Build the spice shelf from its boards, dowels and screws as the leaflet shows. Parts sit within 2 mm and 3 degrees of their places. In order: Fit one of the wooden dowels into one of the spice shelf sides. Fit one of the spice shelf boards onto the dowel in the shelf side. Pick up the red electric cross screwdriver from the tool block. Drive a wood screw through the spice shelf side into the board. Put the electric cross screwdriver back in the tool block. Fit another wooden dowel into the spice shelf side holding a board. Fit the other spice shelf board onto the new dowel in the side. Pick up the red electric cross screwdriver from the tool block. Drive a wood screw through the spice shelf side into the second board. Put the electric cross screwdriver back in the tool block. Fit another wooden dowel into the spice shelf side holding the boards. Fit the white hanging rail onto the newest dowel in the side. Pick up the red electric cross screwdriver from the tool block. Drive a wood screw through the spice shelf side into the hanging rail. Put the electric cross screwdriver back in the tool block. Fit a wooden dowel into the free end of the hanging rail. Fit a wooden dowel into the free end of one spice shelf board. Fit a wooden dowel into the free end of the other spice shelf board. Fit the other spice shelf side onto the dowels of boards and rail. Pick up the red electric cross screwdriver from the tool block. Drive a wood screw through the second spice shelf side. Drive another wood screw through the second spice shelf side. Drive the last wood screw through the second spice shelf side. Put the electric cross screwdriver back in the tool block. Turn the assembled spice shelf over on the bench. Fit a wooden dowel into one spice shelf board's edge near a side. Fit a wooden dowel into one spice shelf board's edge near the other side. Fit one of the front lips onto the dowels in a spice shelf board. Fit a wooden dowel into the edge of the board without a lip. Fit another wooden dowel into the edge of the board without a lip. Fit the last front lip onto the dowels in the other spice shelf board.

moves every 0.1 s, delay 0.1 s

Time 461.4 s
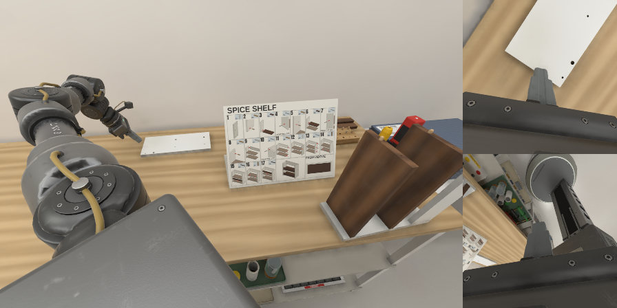C542 R587569250465594501498500400000e620501181 L395634421538590522551500414000e394557350 E549542

L498500499 B500500560
R500500500 B500500557
L501499499 B500500545
B501500528
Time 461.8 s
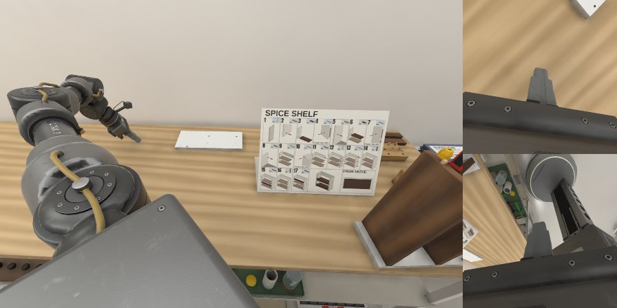C542 R587569250465594501498500400000e621500182 L395635420538590522551500414000e394557349 E549542

L503499501
R502500499 L504499501
hold
R500500498
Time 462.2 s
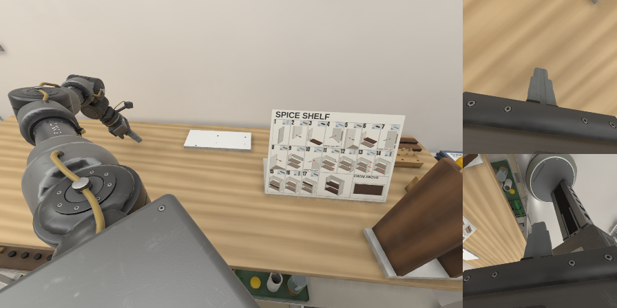C542 R587569250465594501498500400000e621500184 L395635421538590522551500414000e391557348 E549542

hold
R499500500
hold
hold
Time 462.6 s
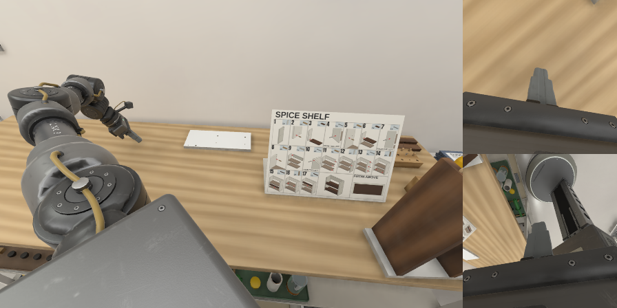C542 R587569250465594501498500400000e622501184 L395635421538590522551500414000e392557348 E549542

hold
hold
hold
L508497503
L517493507499501500500
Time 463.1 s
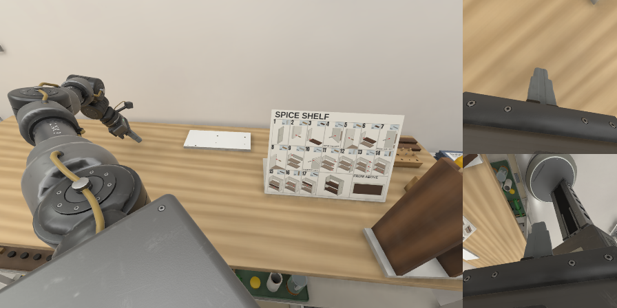C542 R587569250465594501498500400000e622501184 L395635421538590522551500414000e391557348 E549542

L531490512499502501500
L542488516498503501500
L551489518498504501500
L556492518498504500500
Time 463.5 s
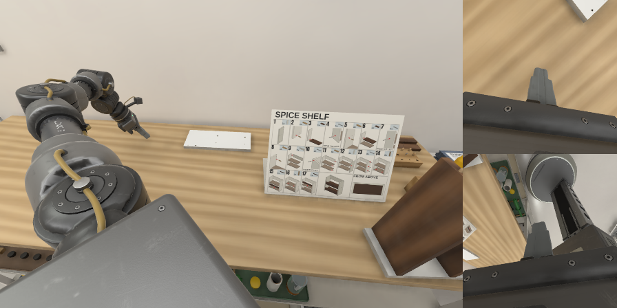C542 R587569250465594501498500400000e622501184 L409630426538590519548498412000e398556354 E549542

L557495516499504500500
L557496514499505500500
L558497512499505500500
L559499511500505500500
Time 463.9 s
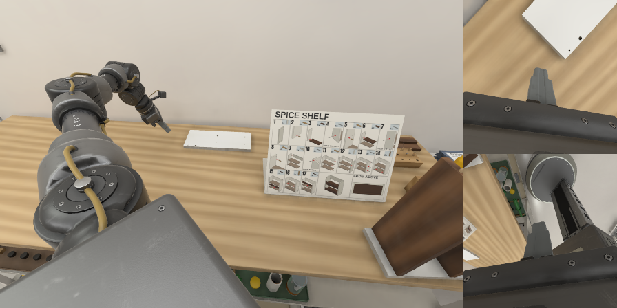C542 R587569250465594501498500400000e622501184 L432628433539591515542497410000e409556362 E549542

L559502510501505500500
L558503508501506500500
L559505505501506500500
L560506503501506500500e528499512
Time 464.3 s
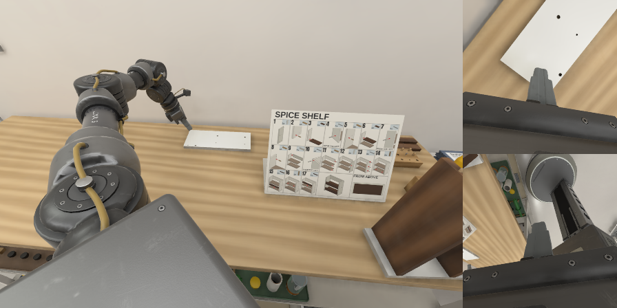C542 R587569250465594501498500400000e622501184 L453629436539591513537497407000e417557367 E549542

L557507500501506500500e526500511
L552506498502506499500e522503508
L540506497502504499500
L528505497501503500500
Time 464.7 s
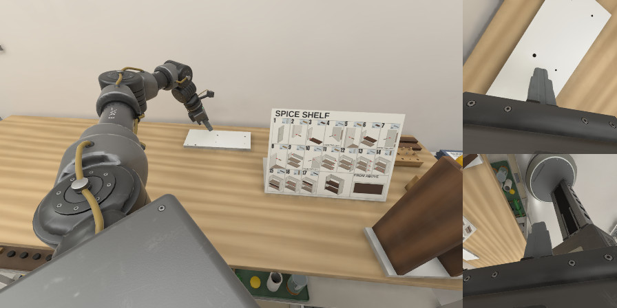C542 R587569250465594501498500400000e621500184 L478632436541591511528499404000e430557372 E549542

L513503498
L504501500
hold
hold
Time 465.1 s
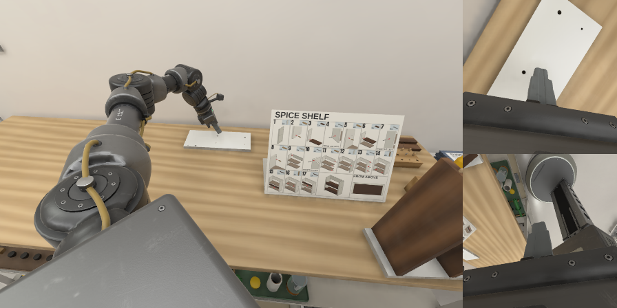C542 R587569250465594501498500400000e622501184 L483634436541591510526500403000e432558372 E549542

L500499500
hold
L500500500
L500505500
L500510500
L499515500
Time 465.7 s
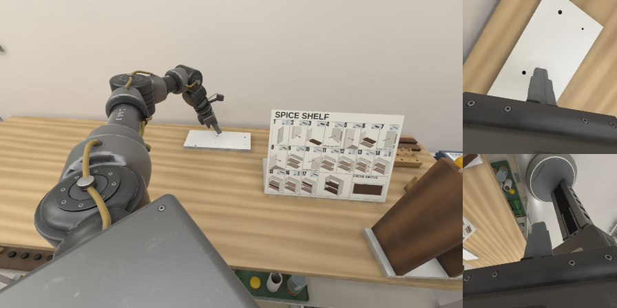C542 R587569250465594501498500400000e622501184 L484635436541591511526500403000e432559372 E549542

L499518500
L500517501501500499500
L500514500
L499509500
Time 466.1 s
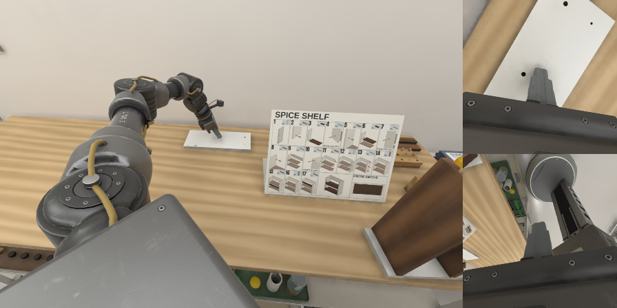C542 R587569250465594501498500400000e622501184 L483641436541590511526500403000e433562372 E549542

L500506500
hold
hold
hold
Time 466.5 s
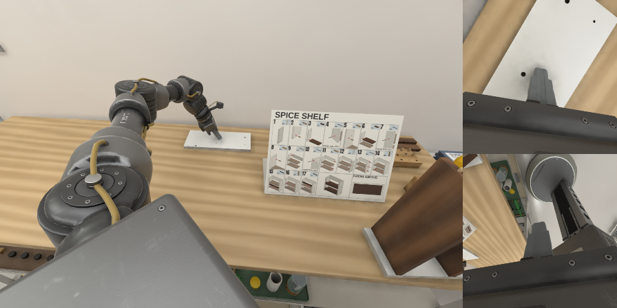C542 R587569250465594501498500400000e622501184 L483643437542590512526500403000e433563373 E549542

L499505499
hold
L497506496
L495506492
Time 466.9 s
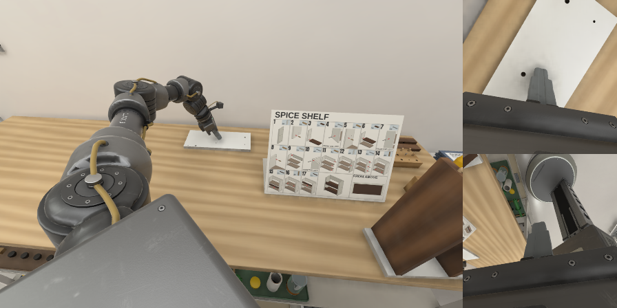C542 R587569250465594501498500400000e622501184 L483643437542590512526501403000e432563373 E549542

L492507487
L490507484
L487507480
L485507477
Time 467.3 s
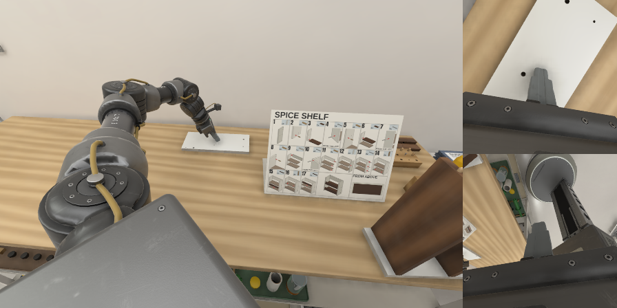C542 R587569250465594501498500400000e622501184 L481643432542590512526501403000e426562371 E549542

L484507475
L484507473
L483507473
L483507473
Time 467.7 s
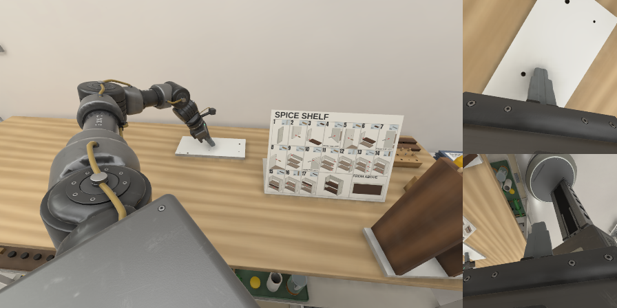C542 R587569250465594501498500400000e622501184 L476643423542590513526501403000e415561366 E549542

L483507474
L484507475
L484508475
L484508474
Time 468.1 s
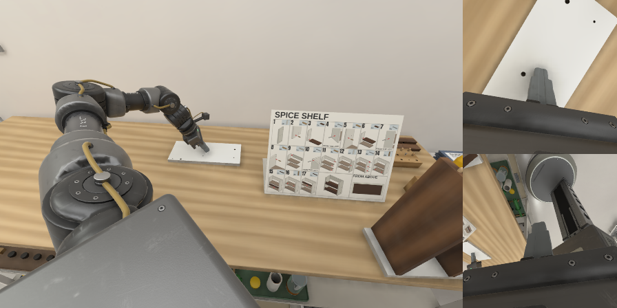C542 R587569250465594501498500400000e621501184 L470643413542590513526501403000e405558360 E549542

L483508473
L483508473
L483508473
L483508473e483496486
